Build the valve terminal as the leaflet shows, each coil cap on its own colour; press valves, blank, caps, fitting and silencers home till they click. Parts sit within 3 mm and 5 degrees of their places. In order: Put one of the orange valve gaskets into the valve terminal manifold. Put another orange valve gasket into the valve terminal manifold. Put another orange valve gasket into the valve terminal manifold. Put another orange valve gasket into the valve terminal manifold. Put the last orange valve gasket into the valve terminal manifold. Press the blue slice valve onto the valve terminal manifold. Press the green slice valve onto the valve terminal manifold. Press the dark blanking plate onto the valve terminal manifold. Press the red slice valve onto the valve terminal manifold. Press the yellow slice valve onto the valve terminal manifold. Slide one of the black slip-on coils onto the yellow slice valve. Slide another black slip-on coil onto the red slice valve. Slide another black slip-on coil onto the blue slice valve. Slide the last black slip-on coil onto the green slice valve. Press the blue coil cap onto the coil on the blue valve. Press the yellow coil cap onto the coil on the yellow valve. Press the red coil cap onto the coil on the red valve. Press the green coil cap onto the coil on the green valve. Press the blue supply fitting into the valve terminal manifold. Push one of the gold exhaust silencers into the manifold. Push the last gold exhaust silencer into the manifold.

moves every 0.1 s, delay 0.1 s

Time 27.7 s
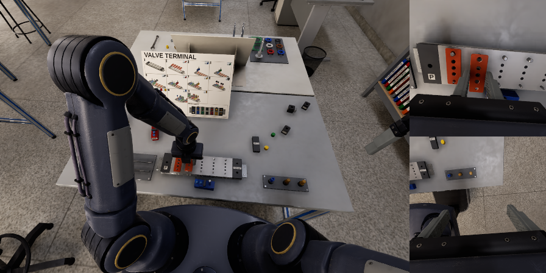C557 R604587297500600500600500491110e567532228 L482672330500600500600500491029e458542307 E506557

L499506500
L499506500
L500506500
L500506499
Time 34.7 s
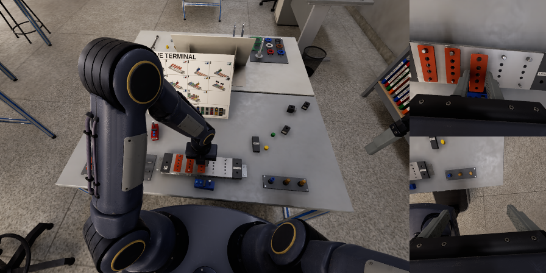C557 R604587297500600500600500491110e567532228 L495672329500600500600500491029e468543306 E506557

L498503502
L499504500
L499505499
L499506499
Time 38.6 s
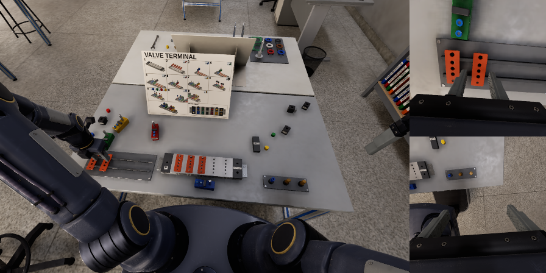C557 R604587297500600500600500491110e567532228 L390673335501600499600499491040e409549297 E506557

hold
hold
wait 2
L501499499
hold
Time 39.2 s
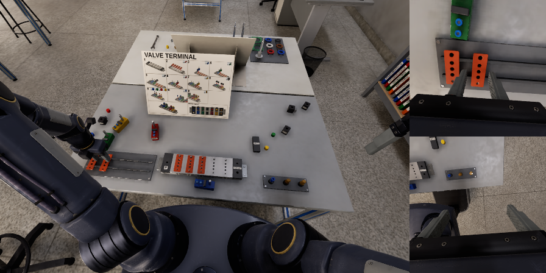C557 R604587297500600500600500491110e567532228 L390673335500600499600500491040e409549297 E506557

hold
hold
L501507498501501500500
L502515496
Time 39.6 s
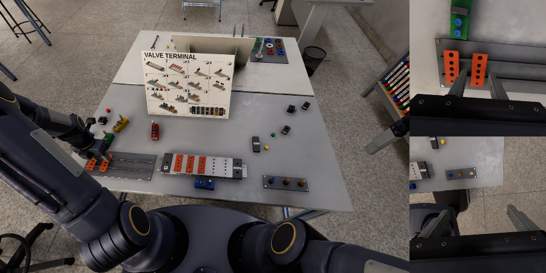C557 R604587297500600500600500491110e567532228 L391675335500600500600500490040e408549298 E506557

L501515496500501500500
L500509498500501500460
L501505499
hold
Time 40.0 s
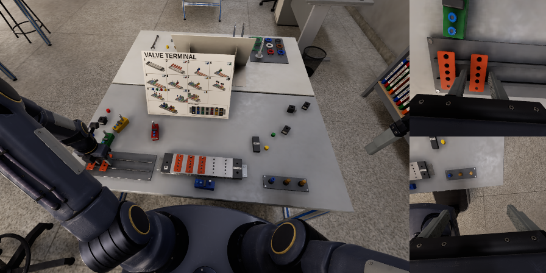C557 R604587297500600500600500491110e567532228 L391680334500600500599500489040e407552300 E506557

hold
hold
hold
L500498499
L501492499
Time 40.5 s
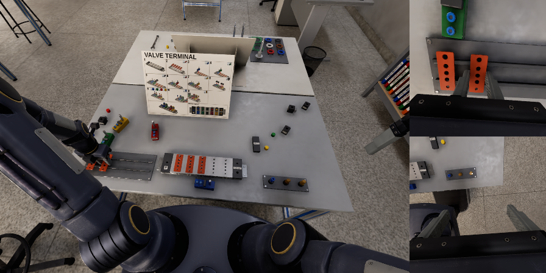C557 R604587297500600500600500491110e567532228 L391680334500600500599500489029e407552300 E506557

L505486499
L519482498
L536482497
L550486497
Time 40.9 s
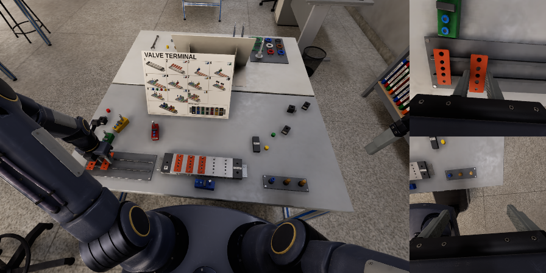C557 R604587297500600500600500491110e567532228 L397674333500600500599500489029e410548297 E506557

L558491497
L561494496
L561495496
L562496495
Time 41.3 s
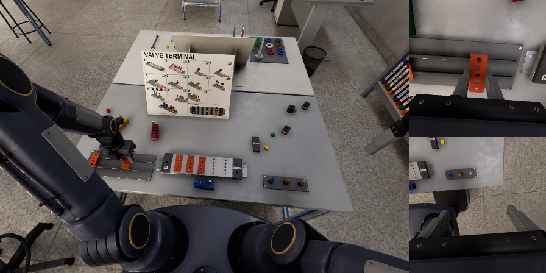C557 R604587297500600500600500491110e567532228 L422670332500600500599500489029e421542297 E506557

L562496496500499500500
L563495496
L563495496
L562495496
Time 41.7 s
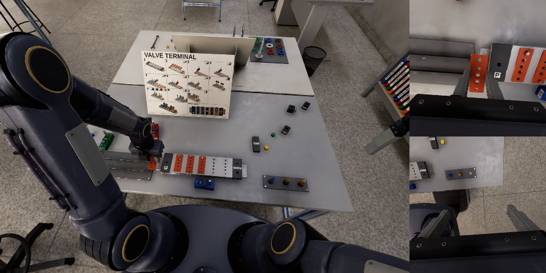C557 R604587297500600500600500491110e567532228 L453668331499600500599501490029e441538300 E506557

L561496495
L562496495
L563495496e534502503
L562496496e533504502
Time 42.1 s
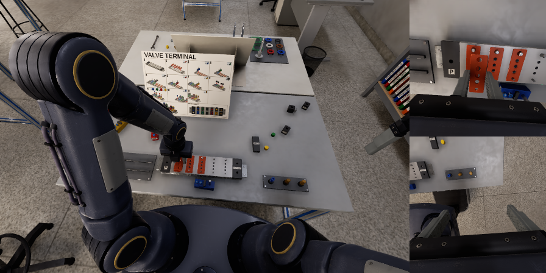C557 R604587297500600500600500491110e567532228 L476667329499600500599501490029e453538301 E506557

L561498496e536506501
L554503496e536509502
L547508497e534512504
L529513498e525512506
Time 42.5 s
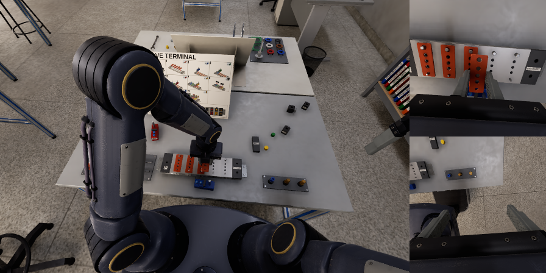C557 R604587297500600500600500491110e567532228 L504668328499600500600501490029e473542302 E506557

L511514499500500499500e515510507
L502508500
hold
L498500499
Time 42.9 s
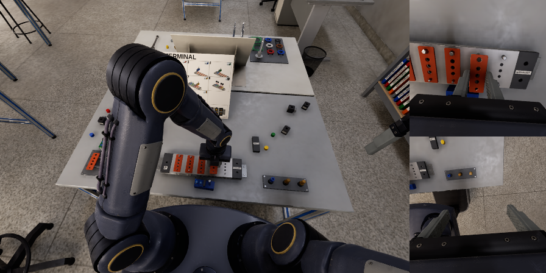C557 R604587297500600500600500491110e567532228 L508672328500600500600500490029e477545304 E506557

hold
hold
L498500501500499500500
L498501502
L498503501
